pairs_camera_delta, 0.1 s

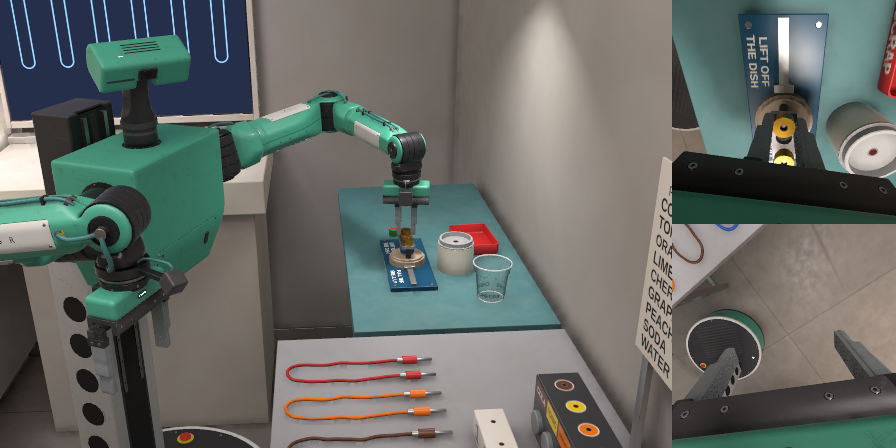R -272 186 1026, 2 92 38, -38 36 -85, 110. L 173 12 1858, 3 93 38, 99 3 -14, 23. Base. Camera 812, -2 -92 -38

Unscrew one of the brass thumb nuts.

R: position x=+0 y=+0 z=+0 rotation rx=+0.0 ry=+0.0 rz=-0.1 | L: position x=+0 y=-1 z=-1 rotation rx=+0.0 ry=-2.5 rz=-1.0 grip=-10 | base forward=+0 left=+0 turn_left=+0.0
